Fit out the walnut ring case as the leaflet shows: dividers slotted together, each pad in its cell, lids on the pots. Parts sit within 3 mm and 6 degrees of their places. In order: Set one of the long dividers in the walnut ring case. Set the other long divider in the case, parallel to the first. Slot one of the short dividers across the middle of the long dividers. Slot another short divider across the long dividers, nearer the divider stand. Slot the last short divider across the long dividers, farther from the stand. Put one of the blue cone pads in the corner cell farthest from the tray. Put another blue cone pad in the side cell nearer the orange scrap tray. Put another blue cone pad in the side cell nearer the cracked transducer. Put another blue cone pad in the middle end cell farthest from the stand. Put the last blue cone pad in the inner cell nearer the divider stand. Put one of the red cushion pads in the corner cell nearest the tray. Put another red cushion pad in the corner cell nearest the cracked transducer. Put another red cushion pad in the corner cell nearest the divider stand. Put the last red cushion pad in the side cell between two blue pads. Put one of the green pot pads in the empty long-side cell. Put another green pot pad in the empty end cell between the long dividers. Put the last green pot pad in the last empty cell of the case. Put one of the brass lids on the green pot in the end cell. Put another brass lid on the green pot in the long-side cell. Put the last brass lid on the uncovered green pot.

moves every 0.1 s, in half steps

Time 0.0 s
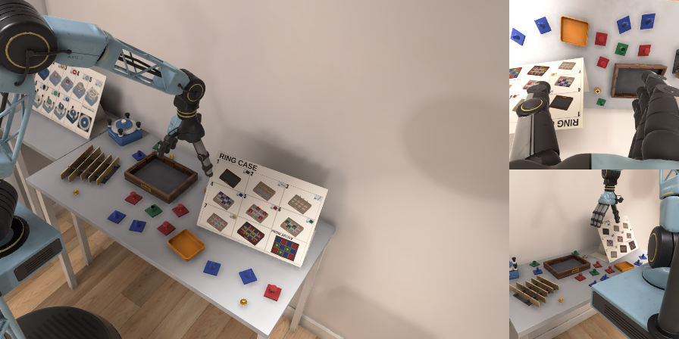C541 R470727509499600500417500555152t500408676i530590678m500590678r470590678e395599444

hold
Ri500503499r500503499
Ri500513494r500513494
Ri500520490r500520490
Ri500528483r500528483
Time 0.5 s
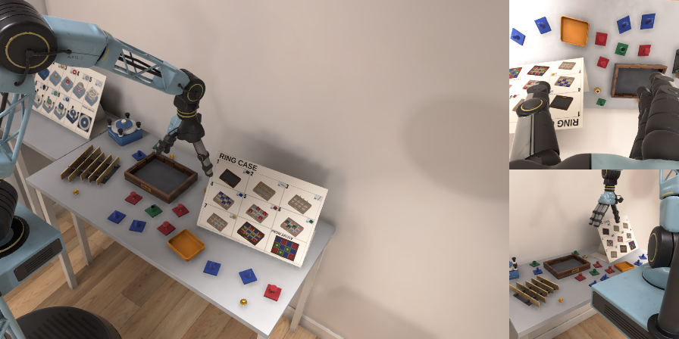C541 R470727509499600500417500555152t500408676i530606671m500590678r470606671e395599444

Ri500522485r500522485
Ri500512491r500512491
Ri500506495r500506495
Ri500503497r500503497
hold
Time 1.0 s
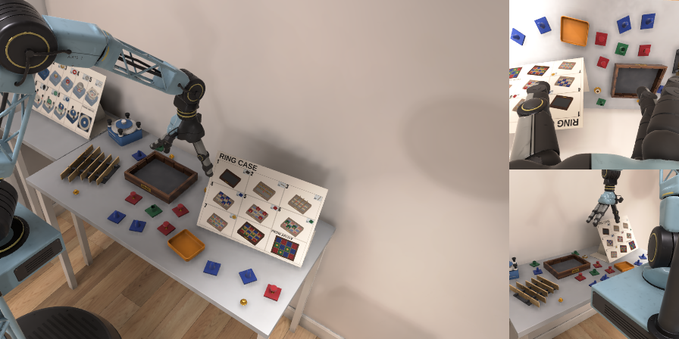C541 R470727509499600500417500555152t500407676i530622659m500590678r470622659e395599444

R491486503t500504500i500502498m500497500r500502498
R478468510t500507500m500493500
R456456520t500510500m500490500
R438460531500498500500t500510499m500490499
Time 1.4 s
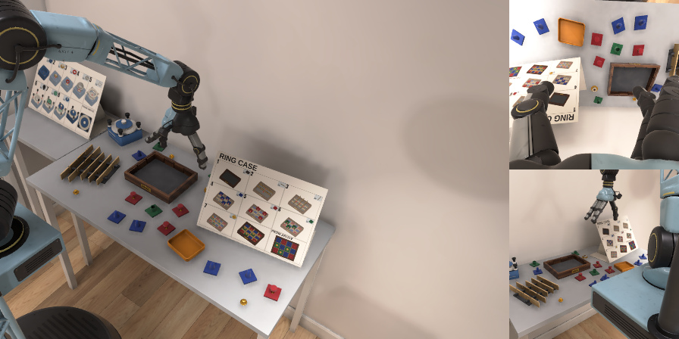C541 R464721512500600500417500555142t500416676i530622660m500581679r470622660e391597443

R426470538500496500500t500510499m500490499
R421480538499496502500t500508500m500490500
R419484538501496503500t500507500m500490500
R419488538501496503500t500506500m500489500
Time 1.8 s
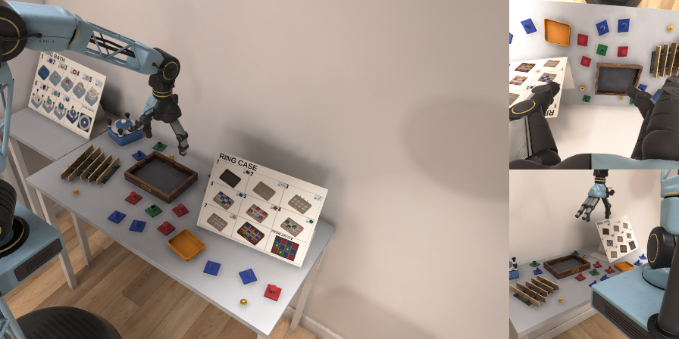C541 R448717520499600500415499553120t500426676i530622660m500568678r470622660e381594443

R419492538501496503500t500507500m500489500
R419494540499496502500t500507500m500488500
R419498540499496502500t500508500m500488500
R419498538501494503500t500508500m500488500
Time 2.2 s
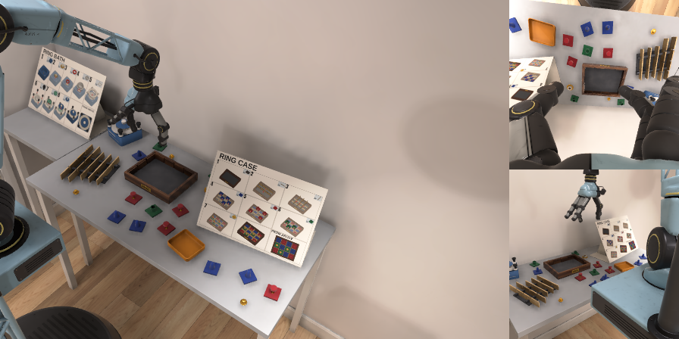C541 R434716527499600500414499551101t500432676i530622660m500556678r470622660e374593444

R419500538t500509500m500489500
R419502538501494503500t500509499m500489500
R421506540t500509499m500488500
R421508540501494503500t500509500m500488500
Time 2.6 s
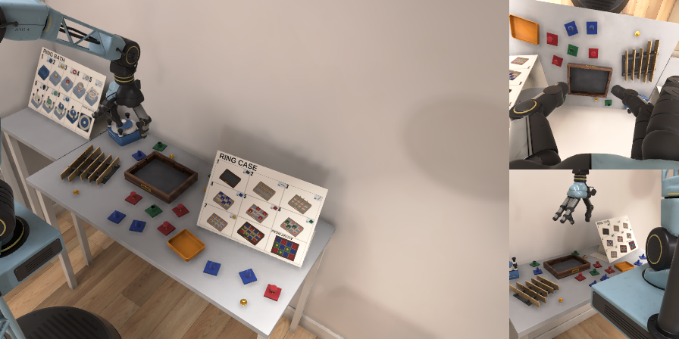C541 R416717536498600501412498548075t500443676i530622660m500541678r470622660e370592445

R419510540501494503500t500509500m500488500
R419512538501494503500t500510500m500488500
R419514538501494503500t500511500m500488500
R421516538501494503500t500512500m500495500
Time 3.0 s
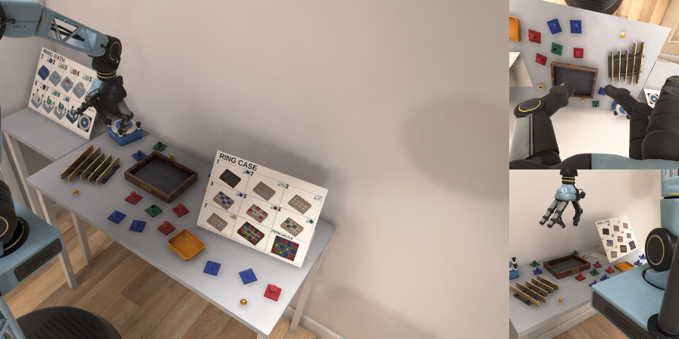C541 R400719543497600501410497544050t500454676i530622660m500527678r470622660e368592447

R421518538t500512500m500495500
R423522539501496503500t500512500
R424526537501494503500t500512500m500498500
R424530537501494503500t500512500
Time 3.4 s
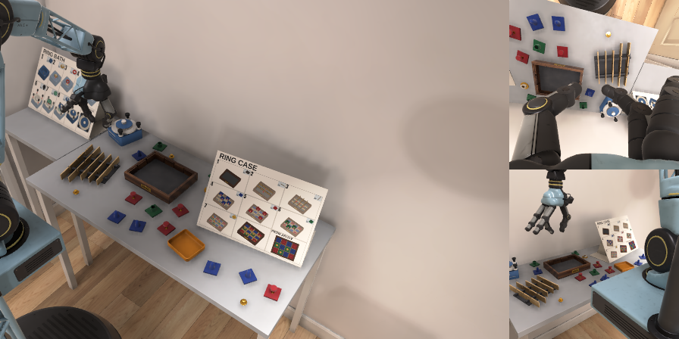C541 R384724551496600501409496541033t500467676i530622660m500524678r470622660e370593452

R424534537501494503500t500502499i500502498m500494498r500502498e523512534
R426536536503494503500t500506498i500499501m500486496r500499501
R431542533503494503500t500502500i500503497m500501500r500503497
R431546533501494503500t500503500i500503497m500501500r500503497
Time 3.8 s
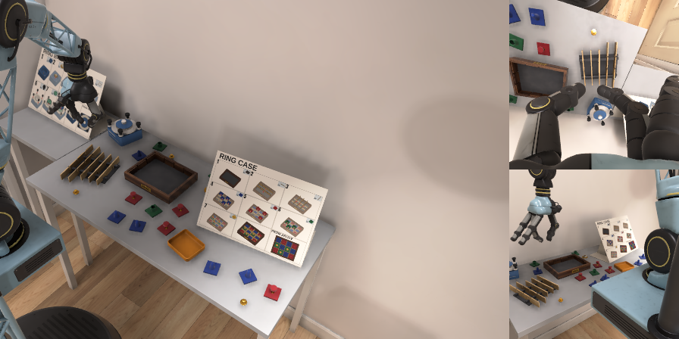C541 R369732558495600502407495537022t500473675i530621660m500518676r470621660e374596460

R434552532t500502501i500504496m500508502r500504496
R439556529501496503500i500505496r500505496
R444562527503494503500
R448566526i500504497r500504497
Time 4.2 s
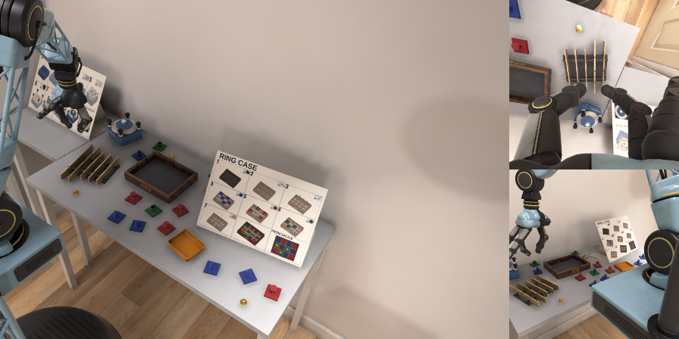C541 R357744564494600502406494534026t500474676i530625657m500523678r470625657e377601473

R455572524502496501500i500501499r500501499
R459576519502496501500
R466580515501494503500
R471584514
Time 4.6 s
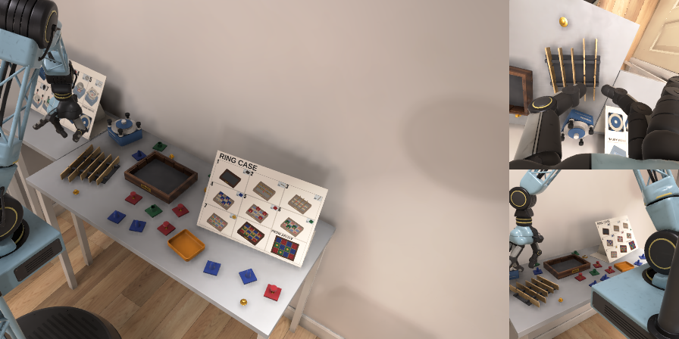C541 R349759568493600502405493531026t500474676i530623658m500523678r470623658e379608487

R477586512502496501500i500502498r500502498
R482586509502496501500
R490578505
R495566503
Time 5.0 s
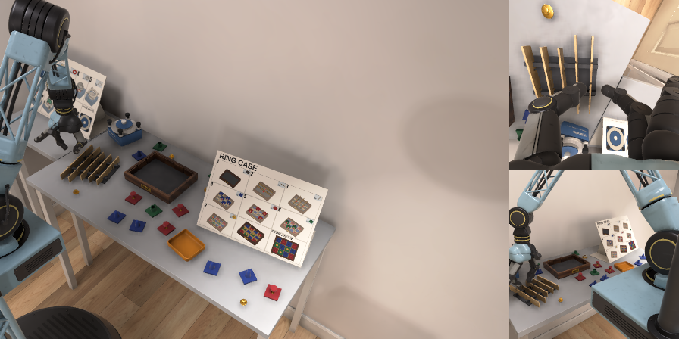C541 R346776570492600502405492529026t500474676i530623659m500523678r470623659e380617500

R496546501
R498530499
R501520498
R501518498
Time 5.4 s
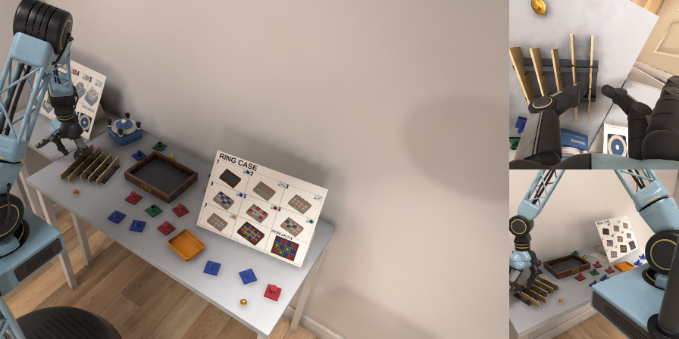C541 R346783570492600502405492529026t500474676i530623659m500523678r470623659e379620505

R500514500
hold
hold
hold
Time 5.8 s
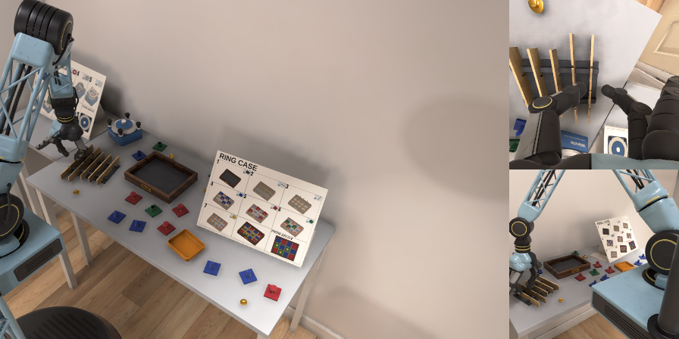C541 R346784570493600502405492529026t500474676i530623659m500523678r470623659e379621506

hold
R504512501t500502500i500502498m500499500r500502498
R508524502t500505500m500496500
R509536505
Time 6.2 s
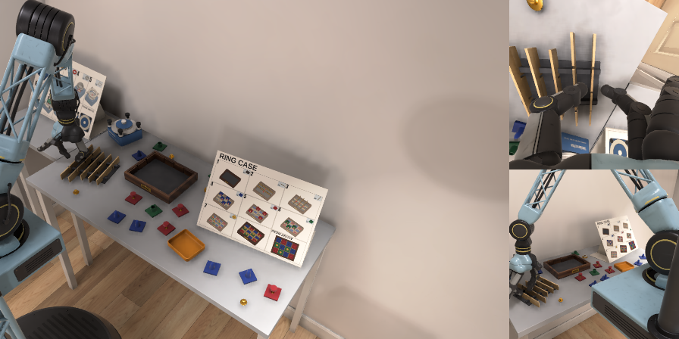C541 R347787570493600502405492529021t500477676i530622659m500521678r470622659e380623508

R507536504t500505500m500496500
R504530501t500505500m500496500
R502520501t500505500m500496500
R500510500t500504500m500496500
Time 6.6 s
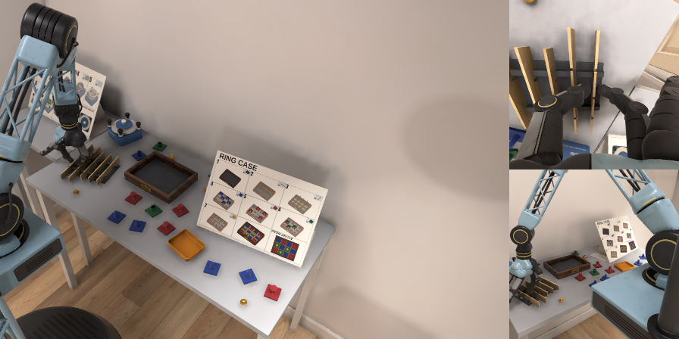C541 R347792570493600502405492529011t500483675i530622660m500517678r470622660e380626512

Rt500504500m500496500
Rt500504500m500496500
Rt500504500m500496500
Rt500504500m500496500
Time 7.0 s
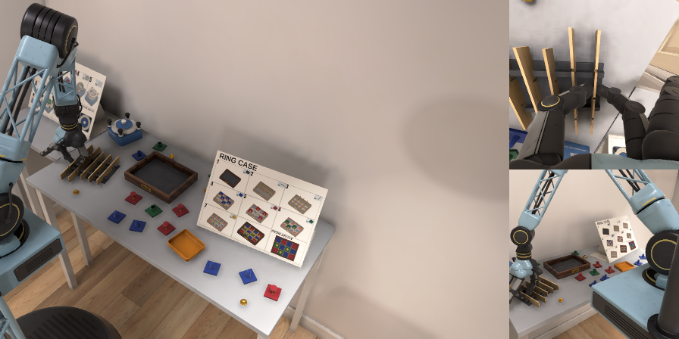C541 R347793570493600502405492529003t500486676i530622660m500513678r470622660e379626512

Rt500504500m500496500
Rt500502499m500495498
Rt500509496i500499500m500485493r500499500
Rt500515492i500496504m500475487r500496504
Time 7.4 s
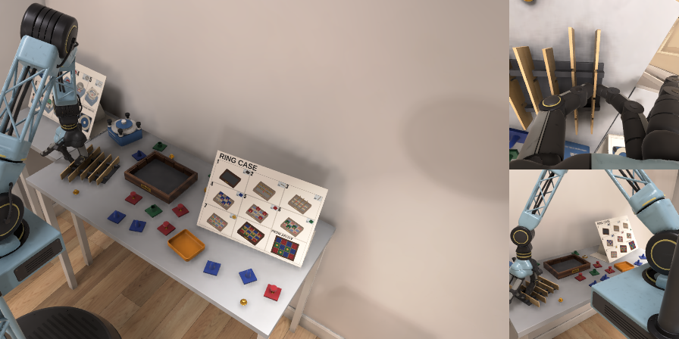C541 R347793570493600502405492529000t500488675i530619662m500511677r470619662e379626512

R501494498t500517491i500493506m500474486r500493506
R501480498t500518491i500493505m500474486r500493505
R503460499t500517492i500493505r500493505
R504440499i500493505r500493505
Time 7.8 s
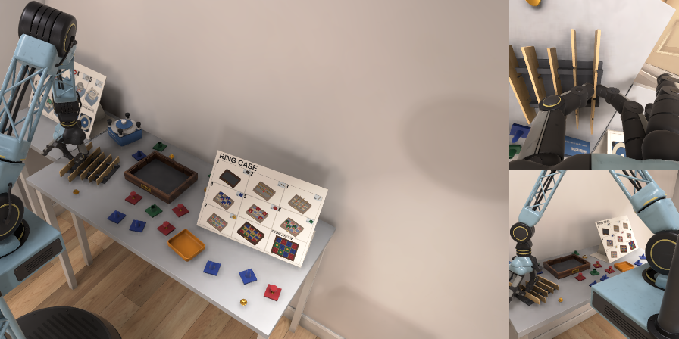C541 R347788570493600502405492529000t500489675i530611668m500510677r470611668e380624509

R522426496500512500500i500493505r500493505
R546420493499532502500
R573428489499550502500i500498501r500498501
R590442486499558502500
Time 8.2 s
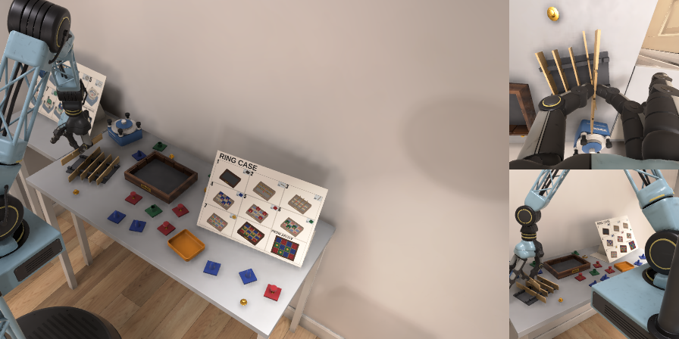C541 R358773569493600504414492551000t500489675i530605672m500510677r470605672e382615497

R595460483499562502500
R597472484497564501500
R595482483497564501500
R593488485500562500500
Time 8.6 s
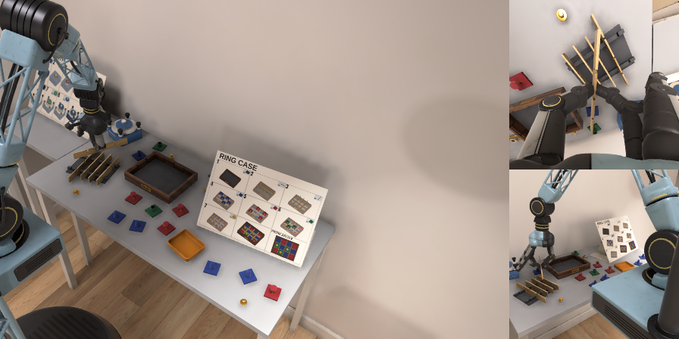C541 R375768566494600506440491580000t500489675i530602674m500510677r470602674e383610487

R591492484500562500500
R589496484500562500500
R590498486500562500500
R590500486500562500500
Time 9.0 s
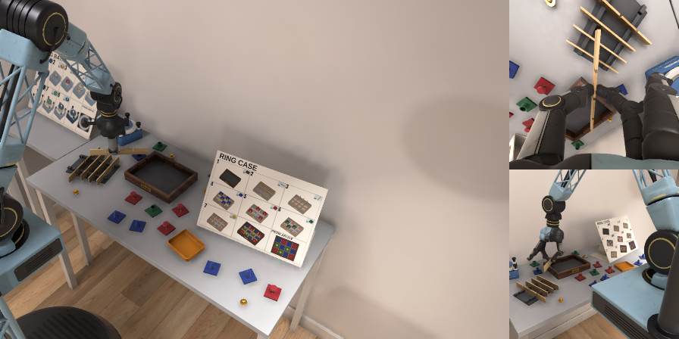C541 R395766563497600509485491598000t500489675i530602674m500510677r470602674e384608484

R593504485500562500500
R597510484500562500500
R599516485500562500500
R601522483500560500500
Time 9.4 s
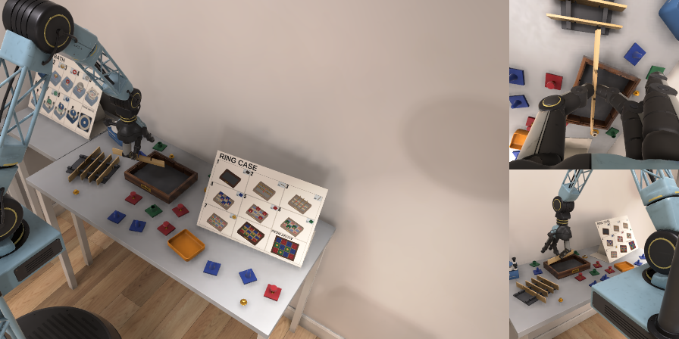C541 R414769559500600509529491595000t500489675i530602674m500510677r470602674e387609485

R593534485500554500500
R577542488500542500500
R551544491501526498500
R528536496501512498500
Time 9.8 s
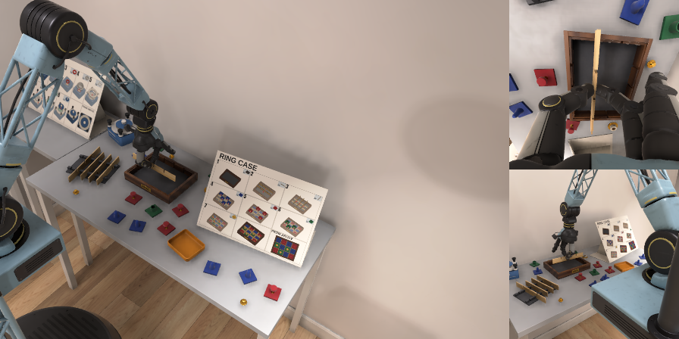C541 R429777557502600509553491585000t500489675i530602674m500510677r470602674e393614490

R511524497
R502512501
hold
R498500499
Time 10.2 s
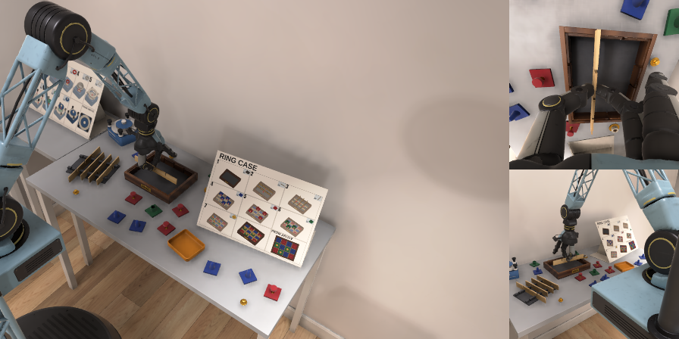C541 R429779557503600509553491584000t500489675i530602674m500510677r470602674e394616492

hold
R500500500
R502510501503500499500
R503520503504500499500
R502522501
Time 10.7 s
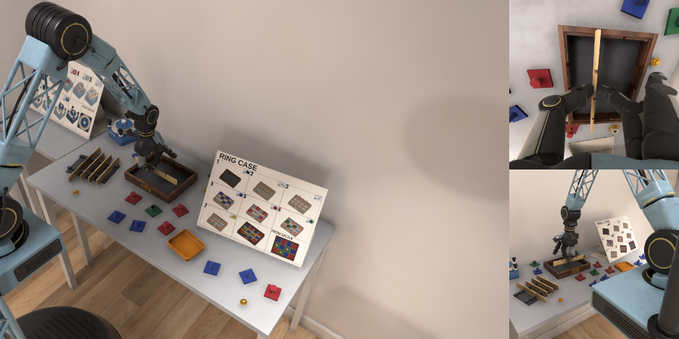C541 R429781557503599510553489584000t500489675i530602674m500510677r470602674e395617492

R502516501
R505508497
R508504496501500498500
R506504495
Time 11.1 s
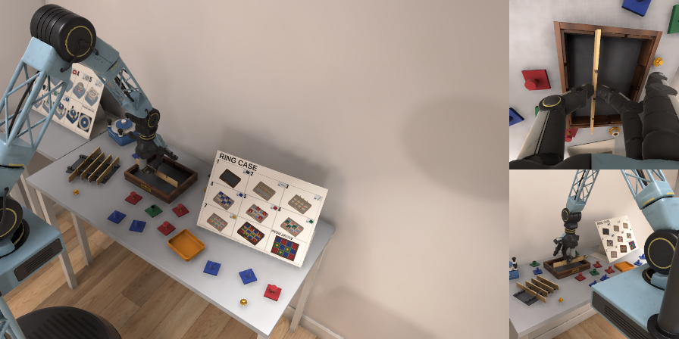C541 R431783557504599511553489584000t500489675i530602674m500510677r470602674e396618493

R500504500499500496500
R497506501497500495500
R497506501
R498506499
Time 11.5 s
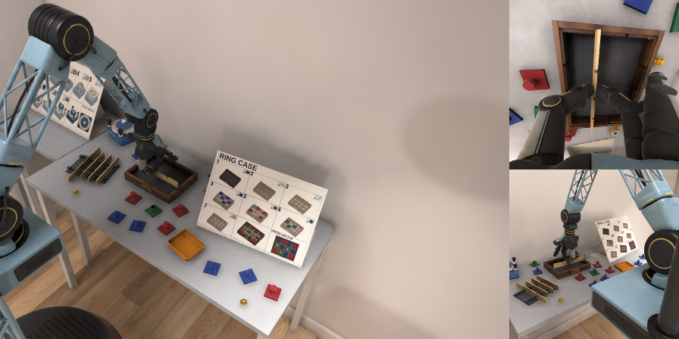C541 R430785557506599510552488584000t500489675i530602674m500510677r470602674e394619495

R501504498
R499504497
R497504497
R499502502
